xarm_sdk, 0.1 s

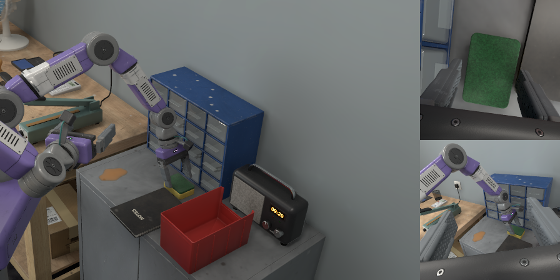R 337 -67 1358, 19 98 -7, 98 -19 7, 94. L 532 339 945, 30 -19 -93, -73 -68 -10, 73. Camera 596 -1124 2013, 2 85 -53, 99 4 10
right.set_servo_cartesian([337.0, -66.8, 1358.4, 133.5, -84.1, 125.7])
right.set_gripper_position(850)
left.set_servo_cartesian([532.0, 339.3, 944.7, -173.7, -20.0, -49.3])
left.set_gripper_position(660)

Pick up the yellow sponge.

right.set_servo_cartesian([336.4, -67.1, 1358.6, 133.0, -84.1, 126.1])
left.set_servo_cartesian([535.1, 337.6, 932.7, -173.5, -20.0, -49.3])
left.set_gripper_position(561)
